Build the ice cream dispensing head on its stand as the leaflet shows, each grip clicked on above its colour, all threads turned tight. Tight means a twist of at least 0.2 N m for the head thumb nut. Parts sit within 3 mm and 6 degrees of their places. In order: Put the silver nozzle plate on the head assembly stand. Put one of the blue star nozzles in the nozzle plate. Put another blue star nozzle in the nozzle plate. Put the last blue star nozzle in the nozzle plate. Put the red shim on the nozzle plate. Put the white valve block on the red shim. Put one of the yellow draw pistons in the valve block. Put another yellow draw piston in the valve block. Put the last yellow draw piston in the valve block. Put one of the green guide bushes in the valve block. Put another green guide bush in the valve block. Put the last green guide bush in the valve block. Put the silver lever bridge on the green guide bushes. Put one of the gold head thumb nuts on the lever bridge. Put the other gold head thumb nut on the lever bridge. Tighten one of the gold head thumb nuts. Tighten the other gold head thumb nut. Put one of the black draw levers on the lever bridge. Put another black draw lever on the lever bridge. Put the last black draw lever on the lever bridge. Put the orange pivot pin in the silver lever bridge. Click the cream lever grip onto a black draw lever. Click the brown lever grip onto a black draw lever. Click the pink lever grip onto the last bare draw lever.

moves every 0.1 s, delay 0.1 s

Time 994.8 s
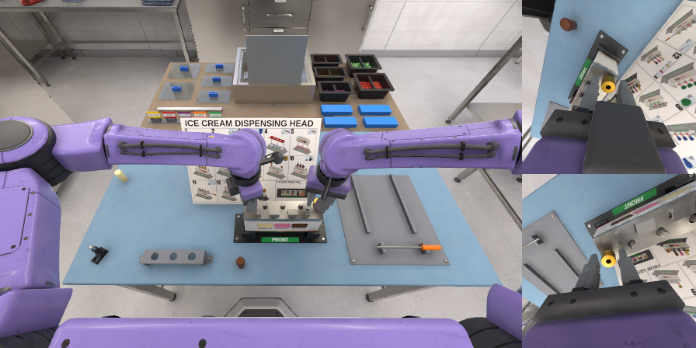C555 R537636324500600500403500524036e604545289 L489635324500600500465500594036e408563308 E500555

R506458500500496500500e510488482 L486464498500496500500
R512450500500491500500e514489477 L471463496500491500500
R520453501500485500500e518495475 L454477494500486500500
R526463501499480500500e522502475 L441494493500483500500
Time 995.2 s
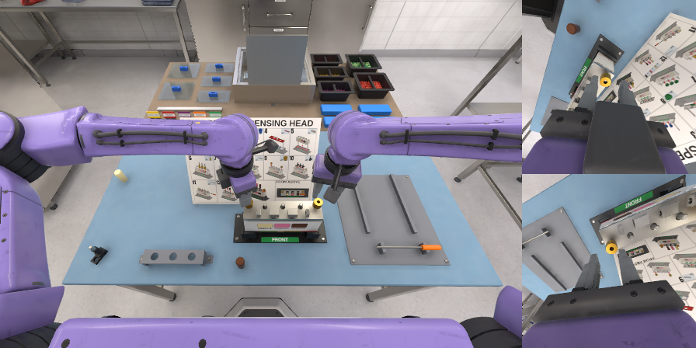C555 R539622324500600500402499519036e607541284 L483624324500600500459500591039e404558305 E500555

R530473502499478500500e523509476 L434509492500481501500
R532477503499477499500e521511478 L432514492499480501500
R533479503500476499500 L432515491499479501500
R533479503500476499500 L432515491499479501500
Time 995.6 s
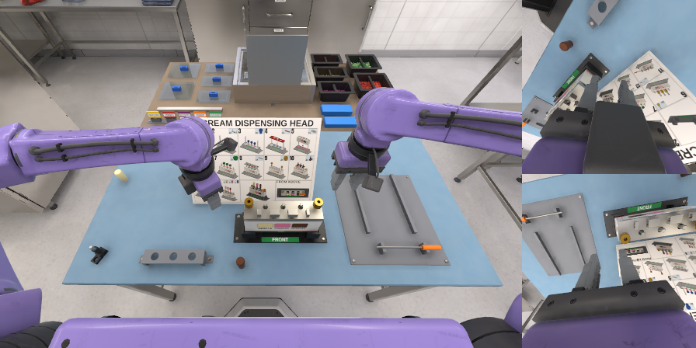C555 R549613324500600500400500494036e614543275 L462626322500600501441500581039e387558293 E500555

R532479502500476500500 L432515490500480501500
R532479502500476500500 L432515490500480501500
R533478503500476500500 L432515489500480501500
R533479503500476499500 L432515488500479500500
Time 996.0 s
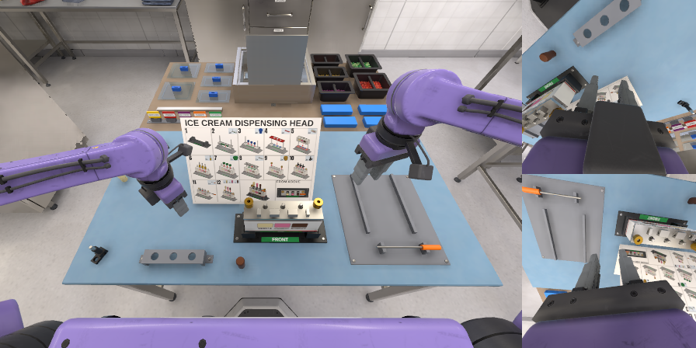C555 R559605325499600500406499467036e620547268 L440631319500600501424500565039e372563275 E500555

R533479502500476499500 L432516486499480500500
R533479502500476499500 L432516485499480501500
R532479502500477500500 L433516484499480501500
R532479503500477499500 L433515482500479501500
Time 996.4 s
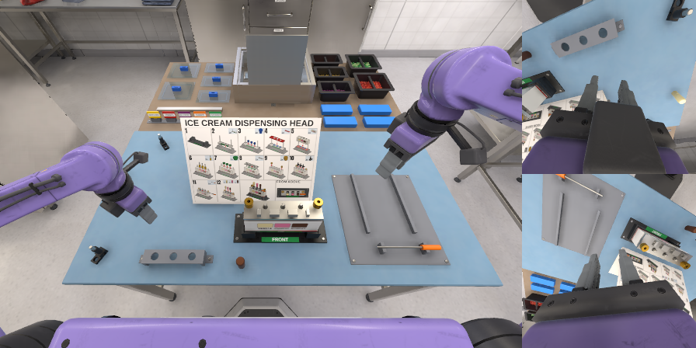C555 R570598326500600500418500442036e624551262 L417636315501600500411500546039e363571254 E500555

R531480503500478499500 L434515481500479501500e501519441
R529481502500479499500 L434515479500479501500e505514445
R524484501499483500500 L434516477499480501500
R518489501500487500500 L435517477499480501500
